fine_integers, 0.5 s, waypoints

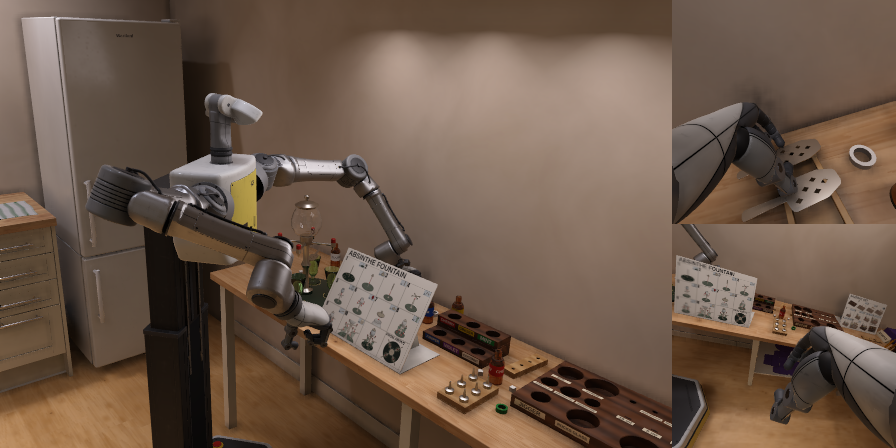R 433 -470 1132, -18 24 -95, 82 57 -1, 20, tips 16 26 122, 17 76 124, 7 47 80, -11 43 71. L 632 526 834, 27 -15 -95, -50 -87 -1, 15, tips 16 -29 123, 17 -73 124, 7 -47 69, -11 -45 61. Base. Camera 713 -1596 1782, -18 94 -30, 98 20 3
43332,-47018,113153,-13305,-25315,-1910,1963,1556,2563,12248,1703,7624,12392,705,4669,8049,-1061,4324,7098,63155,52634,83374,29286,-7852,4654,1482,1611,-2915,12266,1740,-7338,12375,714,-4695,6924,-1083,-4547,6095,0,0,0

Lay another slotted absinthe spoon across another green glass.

43292,-47046,113168,-13303,-25314,-1926,1974,1602,2549,12252,1690,7619,12394,707,4671,7970,-1062,4318,7099,62791,52055,89010,30437,-3873,4827,0,1613,-3720,12053,1850,-6481,12072,713,-4835,6788,-1080,-4575,6025,-1,4,-2
